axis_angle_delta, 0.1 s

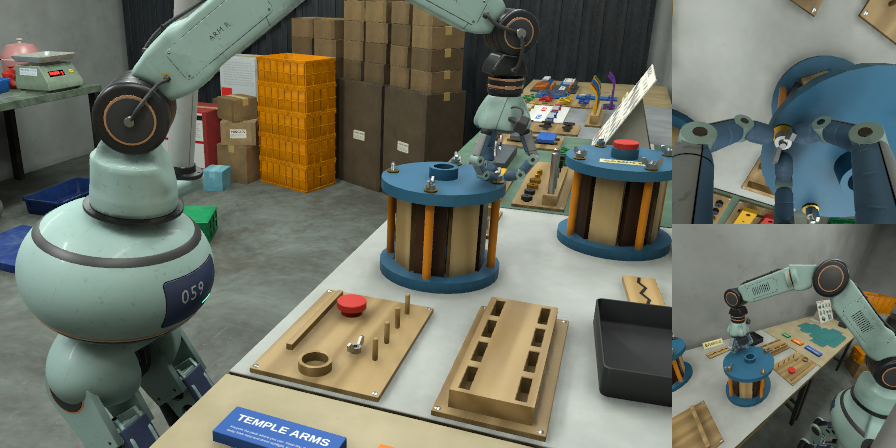R 516 281 187, 0 -1 -100, -100 3 0, 24, tips 0 -19 132, 15 9 133, -20 12 132. Base. Camera 698 -905 516, -36 87 -33, 92 38 0

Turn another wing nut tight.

position: 0.0 0.0 0.0; rotation: 0.00 0.00 -1.00 16.5; gripper: 0.4; thumb: 0.0 0.7 -0.4; index: -1.1 -0.7 -0.8; middle: 1.1 -0.7 -0.6
base: 0.0 0.0 0.0
